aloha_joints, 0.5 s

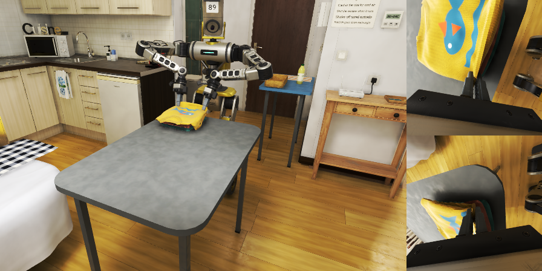R joints 97 33 -124 135 -134 68 26, 346 -102 74, 40 8 -92, -92 4 -39, 7. L joints 77 40 -104 133 -139 74 12, 349 73 73, 39 -19 -90, -92 -2 -39, 6. Torso joints 400. Base. Camera 1694 619 545, -84 -34 -41, -39 92 2
[1.340, 0.690, -1.821, 2.329, -2.421, 1.283, 0.206, 0.06, 1.691, 0.584, -2.167, 2.353, -2.339, 1.189, 0.448, 0.07, 0.400, 0.000, 0.000, 0.000]

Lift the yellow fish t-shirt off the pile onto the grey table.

[1.469, 0.696, -1.699, 2.244, -2.023, 1.277, 0.029, 0.04, 1.853, 0.631, -2.091, 2.275, -1.929, 1.099, 0.178, 0.04, 0.400, 0.000, 0.000, 0.000]
